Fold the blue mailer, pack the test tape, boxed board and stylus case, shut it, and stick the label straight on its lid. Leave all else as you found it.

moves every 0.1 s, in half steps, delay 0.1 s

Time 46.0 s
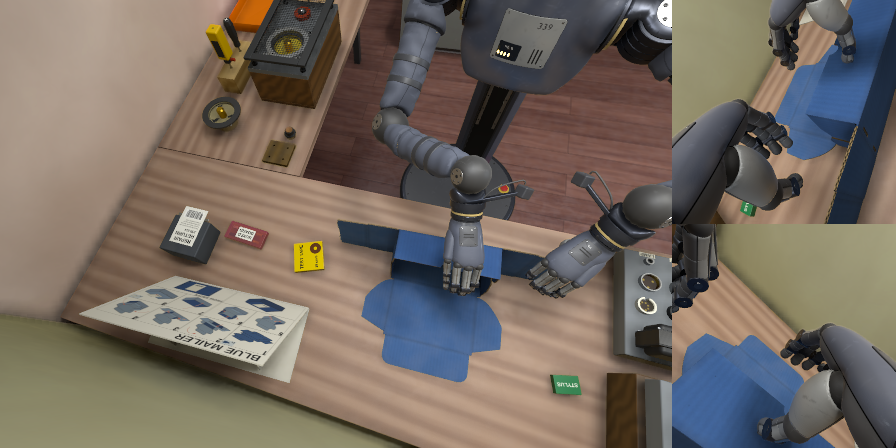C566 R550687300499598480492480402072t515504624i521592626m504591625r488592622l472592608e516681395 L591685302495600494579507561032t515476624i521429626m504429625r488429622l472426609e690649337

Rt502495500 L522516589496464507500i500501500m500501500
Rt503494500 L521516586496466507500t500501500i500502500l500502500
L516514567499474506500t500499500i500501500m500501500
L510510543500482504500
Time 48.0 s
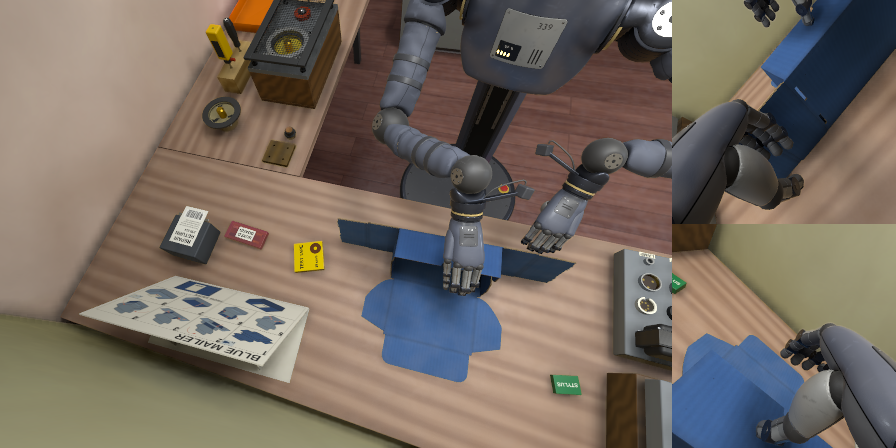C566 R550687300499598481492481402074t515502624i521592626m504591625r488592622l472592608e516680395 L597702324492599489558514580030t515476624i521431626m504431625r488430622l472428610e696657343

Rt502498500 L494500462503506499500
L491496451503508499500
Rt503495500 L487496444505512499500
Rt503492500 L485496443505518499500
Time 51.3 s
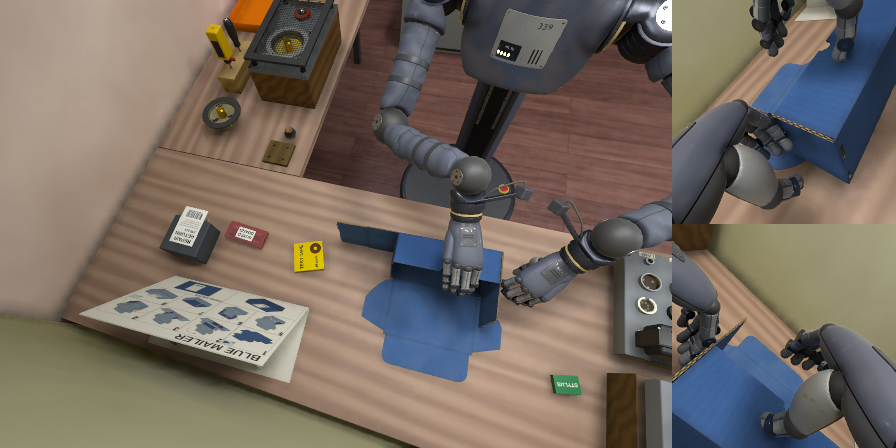C566 R550687299498598480492480402067t514510625i521592626m504591625r488592622l472592608e516681395 L580702297482597515576504565029t515476624i521433625m504431625r488430622l472428610e682656334

R501526503t505484498 L469520473516476512500t500503500i501492501m500497500r500497500l500497500
Rt505483498 L465518477516490512500i501491501
Rt506485498 L463520483515506511500t500503500i501490501m500497500r500497500l500497500
L468520491510520506500t500503500i501489501m500497500r500497500l500497500
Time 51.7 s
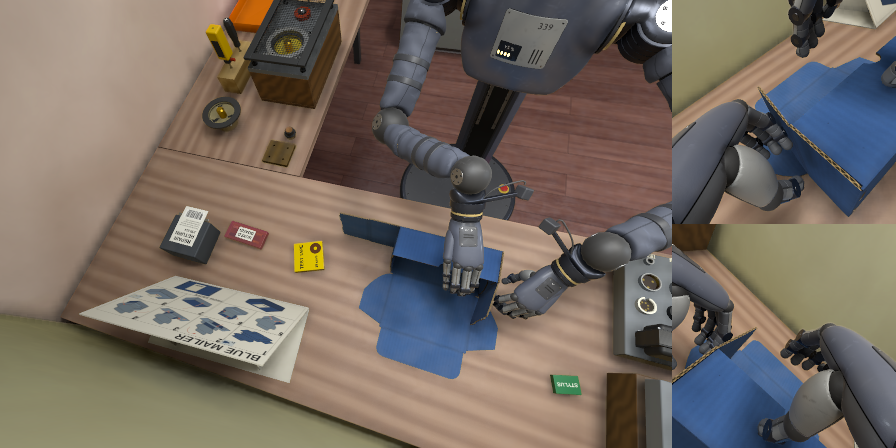C566 R550687299498598480492480402076t514501624i521592626m504591625r488592622l472592608e516681395 L574705292470593523564502577033t515478625i521431625m504429625r488428622l472426610e677659333

Rt506496500 L476518498507528504500t500503500i501490500m500497500r500497500l500496500
Rt506498500 L480516502505534503500t500504500i501490500m500496500r500496500l500496500
Rt507500500 L483516506502536504500t500504500i501492500
Rt507501500 L486516508504536505500t500504500i501494500m500497500r500497500l501497500
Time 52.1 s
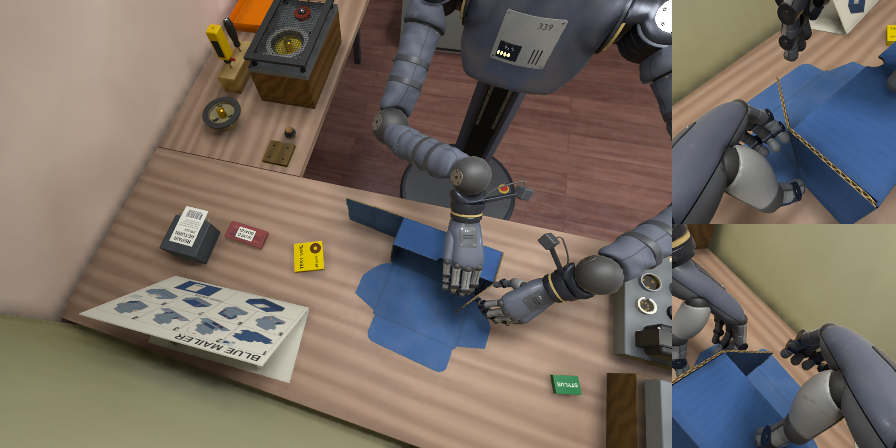C566 R550687299499598481492481402081t514496624i521592626m504591625r488592622l472592608e516681395 L569709291472590534577500564044t515481624i521421625m504425625r488424622l472422610e669662331

Rt507502500 L491516508507536504500t500504500i501496500m500497500r500497500l501497500
Rt507503501 L493516508507538504500
Rt507504501 L495516509506538506500t500502500m500497500r500497500l500498500
Rt507505501 L497518510504538505500i501501500
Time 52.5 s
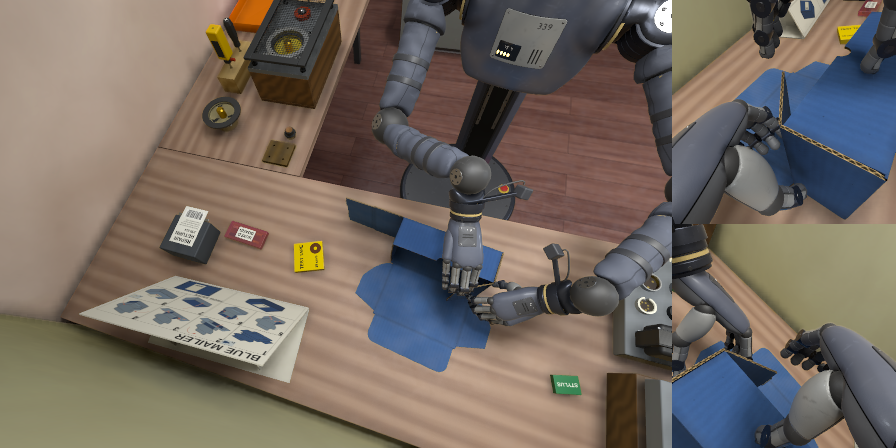C566 R550688300499598481492481402079t514497623i521592626m504591625r488592622l472592608e516681395 L567711293479588543591501542053t515486624i521414625m504421625r488420622l473418610e661666330

Rt507506501 L497522512505538503500t500501500i501502500
L499524513507538500500i501504500
Rt507507501 L500526516507538500500t500499500i501505501m500502500r500502500l500502500
L503522518507534500500t500496500i500503501m500501500r500504500l500504500
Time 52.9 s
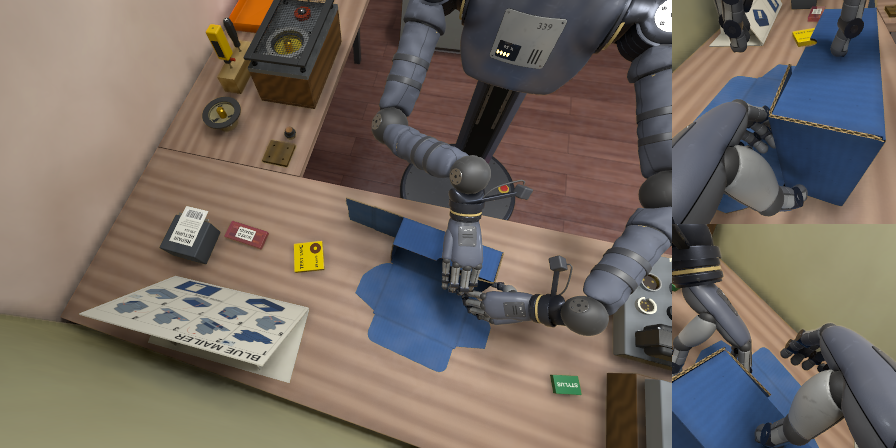C566 R550688300499598481492481402078t515498624i521592626m504591625r488592622l472592608e516681395 L567715296489585551599503516055t515487624i521414625m504419625r488419622l473417610e649667330

Rt507508501 L511516518508528498500t501486498i500508500m500504499
Rt507509501 L513512514506520497500t502474494i500515499m500506498
L510508510505514496500t502472492i500518498m500508498
Rt506510501 L509508508t503472489i500520497m500508498
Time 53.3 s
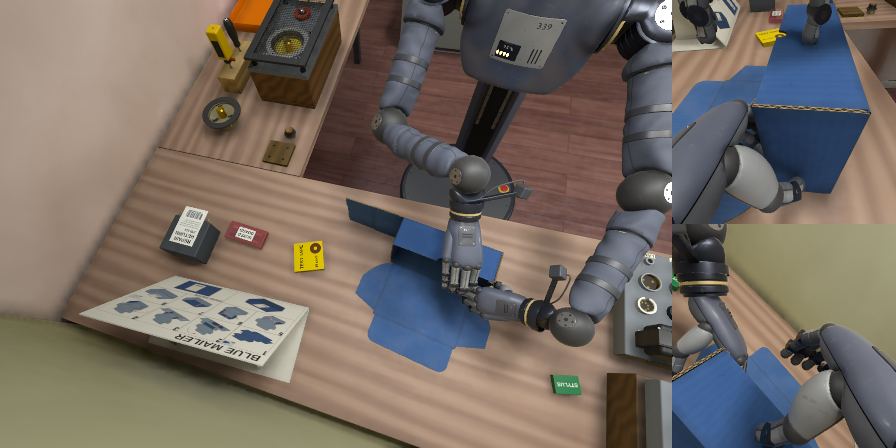C566 R550688300499598481492481402077t515499624i521592626m504591625r488592622l472592608e516681395 L568717300500583556600503496035t515472622i521420625m504424624r488422622l473421610e638666330

L508506507501506498500t504475491i499517497
Rt507511501 L503504506501504498500
L500502507502502497500t507475489i500516496m500511498r500506500l500506500
Rt507510501 L499502509t507478491i500513497m500509499r500509500l500509500
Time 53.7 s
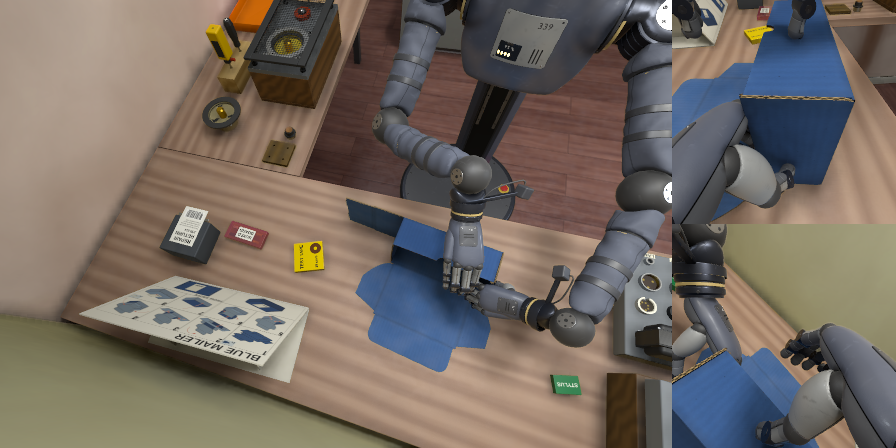C566 R550688300499598481493481402076t515500624i521592626m504591625r488592622l472592608e516681395 L570718301503582557600501492016t513462620i520432624m504430623r488422622l473421610e638666330

Rt506511501 L499502509500502500500t508476489i500513497m500509499r500510500l500510500
L499502506500502500500t507480491i500505499
L500502504t507479490i500506498m501509498r500506499l500506500
L500502504499500497500
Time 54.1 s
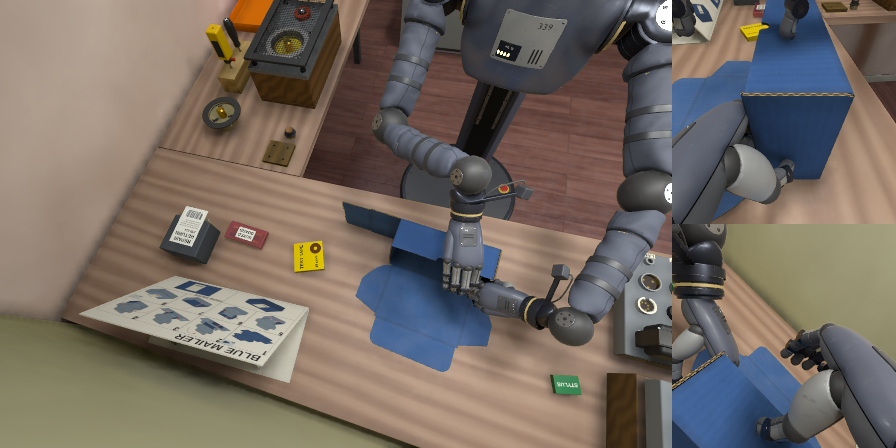C566 R550688300499598481492481402072t517504624i521592626m504591625r488592622l472592608e516681395 L571718302505582558600500491005t514458619i521440623m504436623r488431622l473431610e639666330

Rt504506501 L501502505498498496500t507476488i499509497m501510497r500506498l500504500
L503502506498496496500t508473486i499510497m500511497e527498497
Rt503506501 L504502505499494497500t508472485i499512496m500512496l500502500
Rt502507501 L502504504499496495500m500514496l500502500
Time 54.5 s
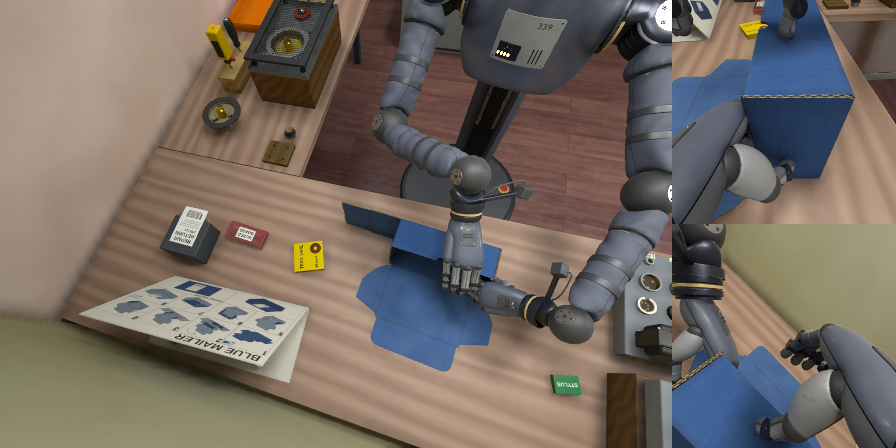C566 R550688300499598481492481402073t517503624i521592626m504591625r488592622l472592608e516681395 L571718303506582557600498492004t514457620i520440623m505436624r487431622l472436610e641666330

Lt509471484i500514496m500515495l500503500
Rt501507501 L502506501499508495500m500515494
L499510502500518493500
Rt500507501 L497512501500524493500i500513494
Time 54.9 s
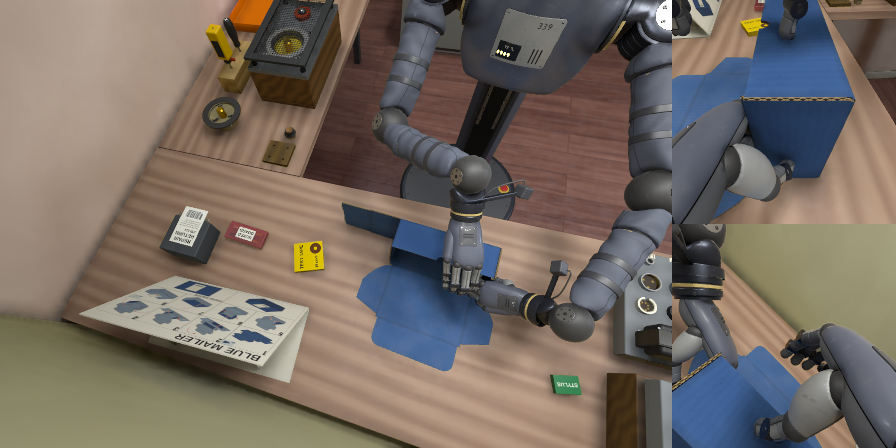C566 R550687300499598481492481402074t517502625i521592626m504591625r488592622l472592608e516681395 L572717303508582557600496492004t514457621i520440624m504436625r487431622l472439610e641665329

L498514503500526493500
L500514504500524493500
Rt500506500 L500514507501520494500
hold
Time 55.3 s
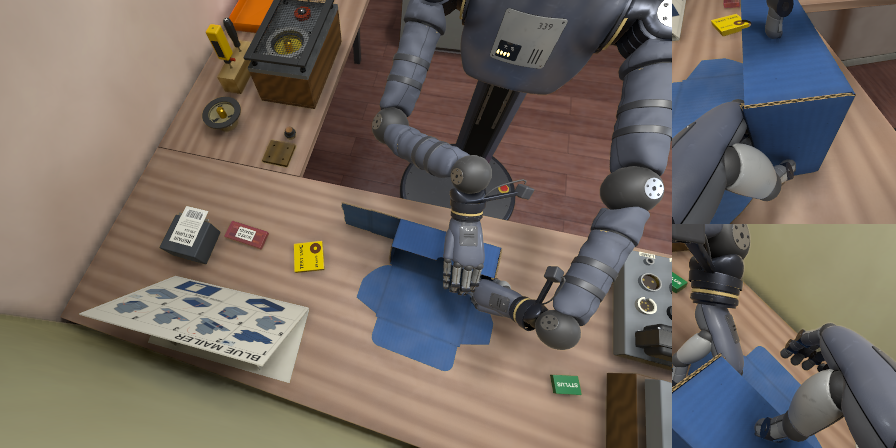C566 R550687300499598481492481402074t517502625i521592626m504591625r488592622l472592608e516681395 L571718303520582554597493475004t515458621i521440623m503438624r487434621l472439610e626661330

Rt499507500
L503512502
hold
hold
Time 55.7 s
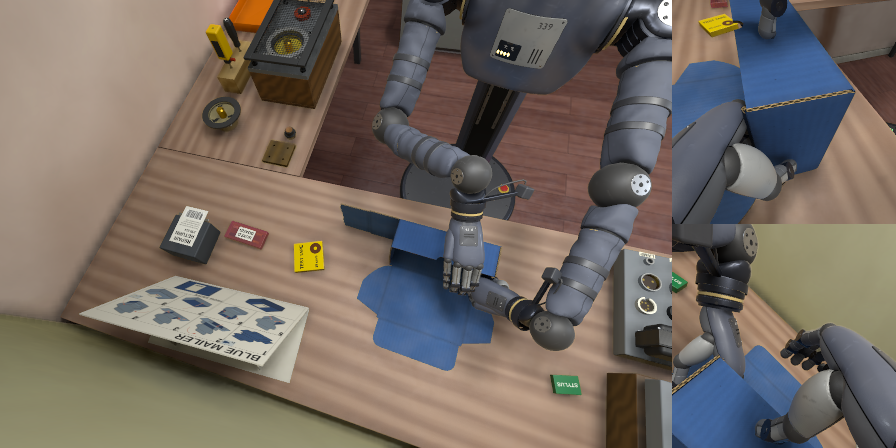C566 R551688300499598481492481402074t516502624i521592626m504591625r488592622l472592608e516681395 L571718303523581554595493470004t516458621i521440623m503439623r487436620l472439610e622659331

R497510498 L502508501501500498500t507472485i499512496r500501500
R495492497t499507501 L498504499500500500500t506474486i499511496
R493462500495500501500 Li499510497m501511495
R486438515495498501500t499503500i500499500m500499500r500499500l500501500 Lt505475487i500509497m501510496r500502500
